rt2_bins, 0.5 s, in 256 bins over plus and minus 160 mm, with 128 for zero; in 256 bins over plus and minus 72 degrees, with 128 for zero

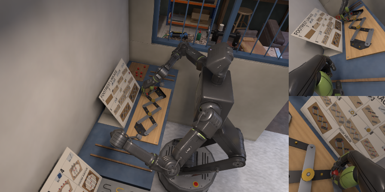R 438 -169 839, 0 0 -100, 95 31 -1, 8, tips 15 35 124, 24 56 125, 6 59 126, -10 43 56, -22 42 51. L 490 339 920, 0 0 -100, -38 93 0, 18, tips 17 -24 106, 17 -70 108, 6 -43 74, -10 -40 66, -21 -39 60. Base. Camera 270 936 1950, 12 -69 -71, -98 -21 4

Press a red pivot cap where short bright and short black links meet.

0 128 128 129 128 128 128 230 127 110 135 131 138 131 128 139 132 128 128 128 128 128 128 128 128 128 128 128 128 208 128 128 128 128 128 128 128 128 128 128 128 128 128 128 128 128 128 128
